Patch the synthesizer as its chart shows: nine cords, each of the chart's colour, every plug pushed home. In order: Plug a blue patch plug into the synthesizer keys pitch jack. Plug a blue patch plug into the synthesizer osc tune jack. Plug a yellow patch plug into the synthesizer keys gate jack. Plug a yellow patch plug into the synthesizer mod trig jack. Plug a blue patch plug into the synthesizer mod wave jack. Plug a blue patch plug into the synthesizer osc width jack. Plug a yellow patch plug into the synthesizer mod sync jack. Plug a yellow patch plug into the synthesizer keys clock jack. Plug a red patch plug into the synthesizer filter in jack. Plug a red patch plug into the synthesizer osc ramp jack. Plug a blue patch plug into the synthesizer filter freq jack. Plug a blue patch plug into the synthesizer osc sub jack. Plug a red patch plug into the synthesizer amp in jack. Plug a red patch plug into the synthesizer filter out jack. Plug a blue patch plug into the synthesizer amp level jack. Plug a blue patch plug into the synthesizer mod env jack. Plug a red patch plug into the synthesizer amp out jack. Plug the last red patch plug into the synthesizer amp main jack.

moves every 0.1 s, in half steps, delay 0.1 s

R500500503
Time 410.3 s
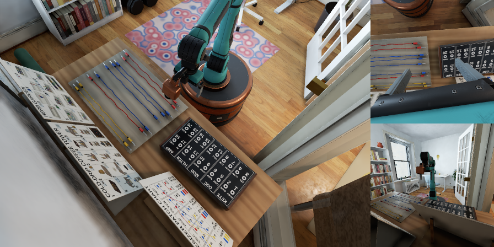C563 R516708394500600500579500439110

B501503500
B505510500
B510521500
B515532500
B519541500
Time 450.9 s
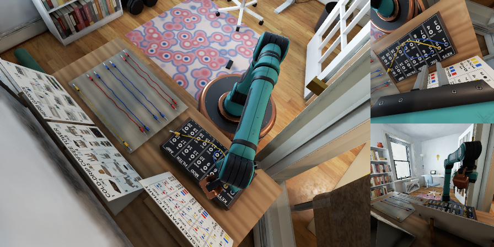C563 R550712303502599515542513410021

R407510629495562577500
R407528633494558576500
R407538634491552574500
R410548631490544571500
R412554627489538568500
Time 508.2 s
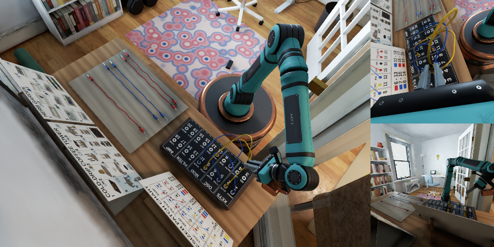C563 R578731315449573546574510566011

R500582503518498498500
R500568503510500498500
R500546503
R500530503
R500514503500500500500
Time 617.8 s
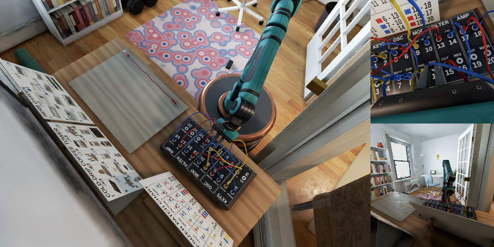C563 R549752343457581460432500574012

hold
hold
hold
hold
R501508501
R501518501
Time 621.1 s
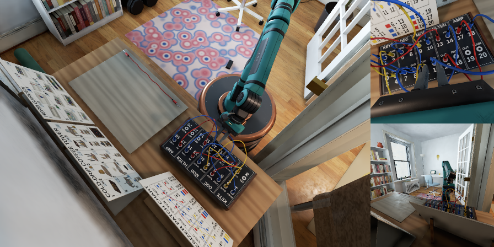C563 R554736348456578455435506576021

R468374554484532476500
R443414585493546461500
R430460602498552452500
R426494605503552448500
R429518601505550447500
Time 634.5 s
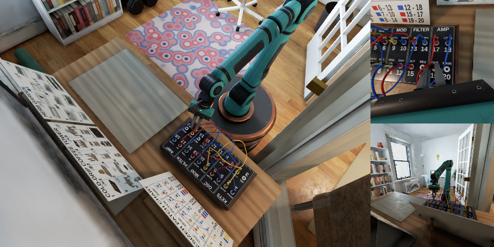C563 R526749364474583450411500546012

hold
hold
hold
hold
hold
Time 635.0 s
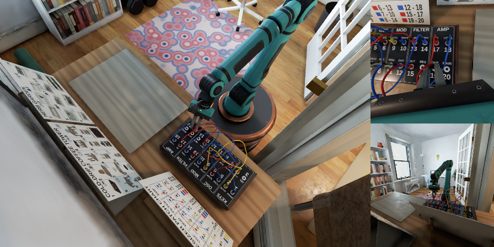C563 R526749364474583450411500546012

hold
hold
hold
hold
hold
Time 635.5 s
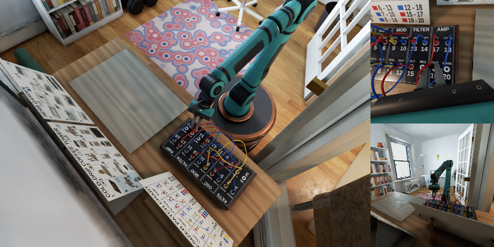C563 R526749364474583450411500546012

hold
hold
hold
hold
hold
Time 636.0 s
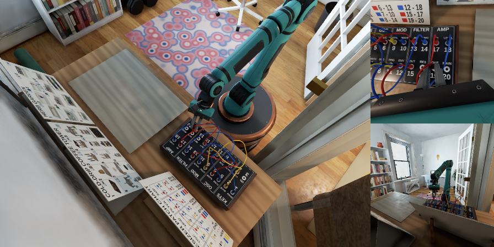C563 R526749364474583450411500546012

hold
hold
hold
hold
hold
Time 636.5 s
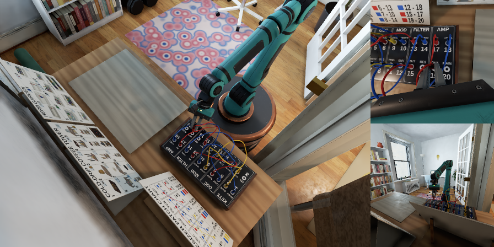C563 R526749364474583450411500546012

hold
hold
hold
hold
hold
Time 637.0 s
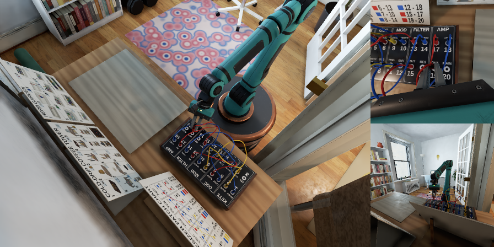C563 R526749364474583450411500546012

hold
hold
R501496502
R501490502499500503500
R502480504
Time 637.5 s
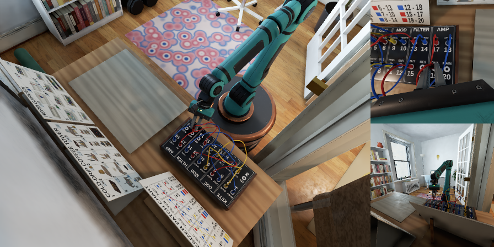C563 R526749364474583450411500546012

R502464504497498506500
R502446504496496509500
R502426504493494513500
R502408504493492517500
R504390507493488521500
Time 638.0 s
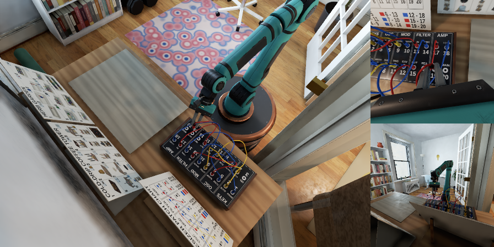C563 R526740365471580448411497545012

R503382512495480527500
R502374519500470533500
R502372525508460540500
R503372533518448549500
R506374540525436555500
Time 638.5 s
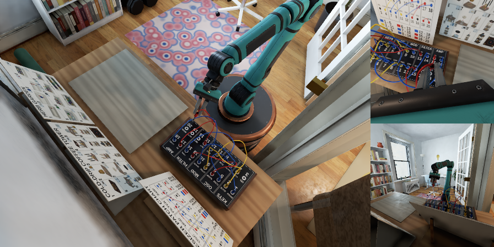C563 R527711368464572440407473523012

R505376544529430562500
R504376546531428564500
R502378544532428564500
R497382544533428564500
R487386544535428564500
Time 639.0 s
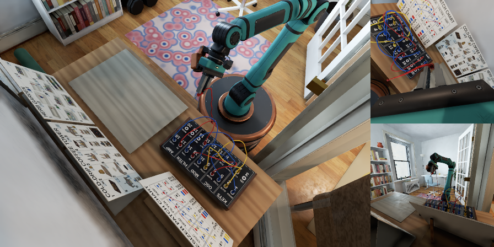C563 R527683378465569437433434465012

R475394546535428563500
R456404546536428562500
R438416548538430561500
R418432546535434556500
R404450542533438547500
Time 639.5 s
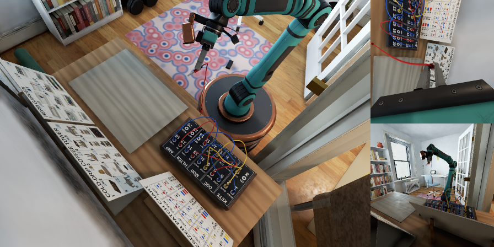C563 R521663387466570437492431428012

R393470540529444536500
R389486537526452530500
R389496533522456527500
R389498531520458524500
R390500530517458523500
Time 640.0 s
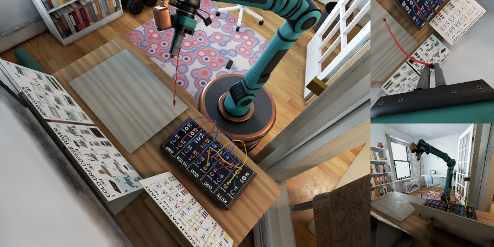C563 R495656396472575440546456423012

R389502530516456523500
R391502530515454524500
R390500531514454523500
R391500530512452524500
R392500530512452527500
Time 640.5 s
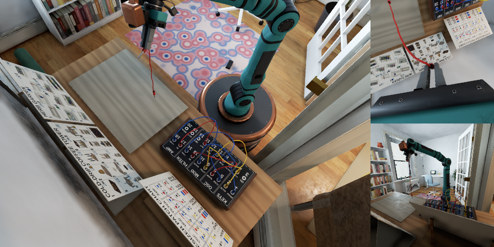C563 R469657403480578441577476441012

R398502528510454527500
R408500525508458525500
R424500522506464521500
R439500519505470517500
R460498512502478512500
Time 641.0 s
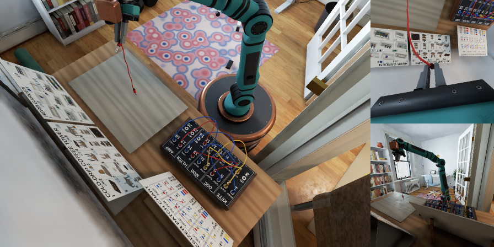C563 R447658409485579440595495469012

R475498507502486508500
R488496503
R499496502500498502500
hold
hold
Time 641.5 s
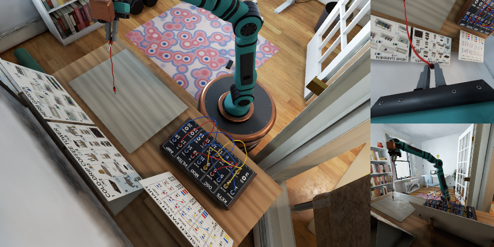C563 R442658410486579440597500477012

hold
hold
hold
R504496499
R506496499
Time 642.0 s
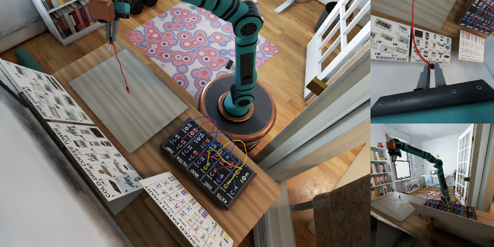C563 R442658410486579440597500477012

hold
hold
hold
hold
hold
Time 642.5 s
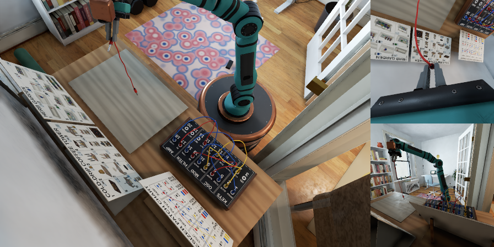C563 R443658410486579440597500477012

hold
hold
hold
hold
hold
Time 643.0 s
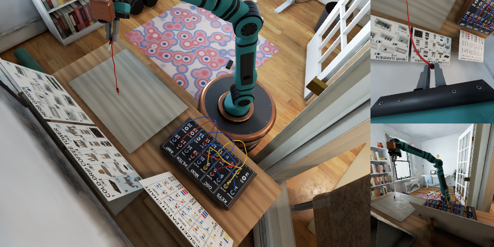C563 R443658410486579440597500477012

hold
hold
hold
hold
hold
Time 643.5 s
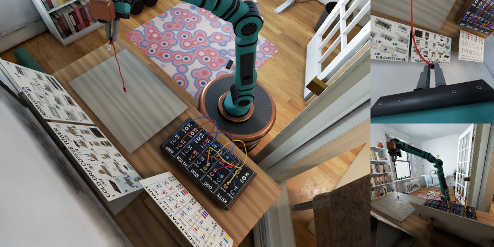C563 R443658410486579440597500477012

hold
hold
hold
hold
hold
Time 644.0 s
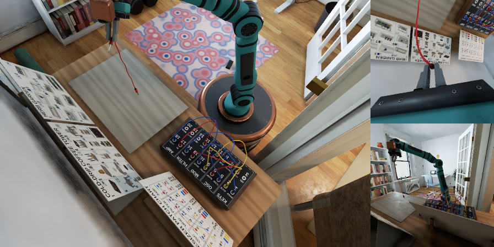C563 R443658410486579440597500477012

hold
hold
hold
hold
hold
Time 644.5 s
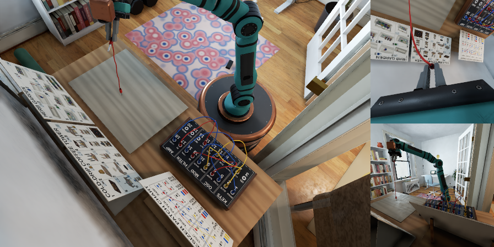C563 R443658410486579440597500477012

hold
hold
hold
hold
hold
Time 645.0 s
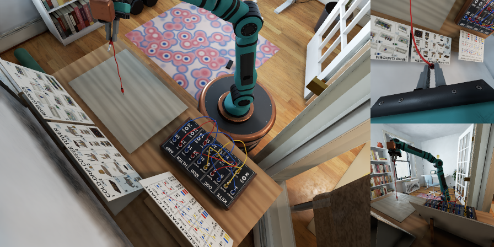C563 R443658410486579440597500477012

hold
hold
hold
hold
hold
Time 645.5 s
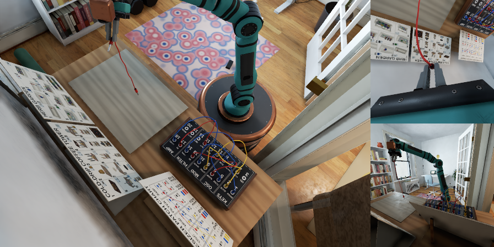C563 R443658410486579440597500477012

hold
hold
hold
hold
hold
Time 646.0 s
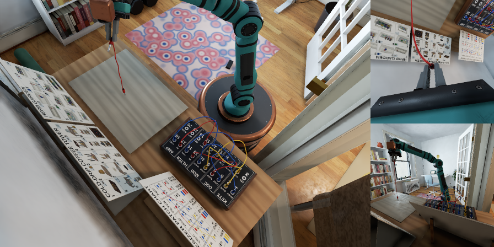C563 R443658410486579440597500477012

hold
hold
hold
hold
hold
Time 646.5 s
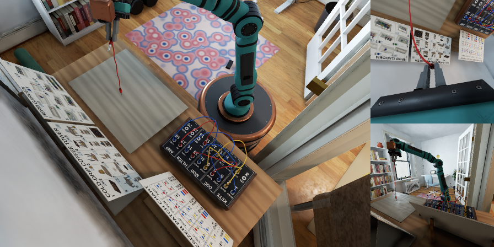C563 R443658410486579440597500477012

hold
hold
hold
hold
hold
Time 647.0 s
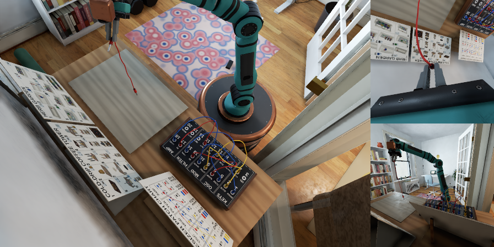C563 R443658410486579440597500477012

hold
hold
hold
hold
hold
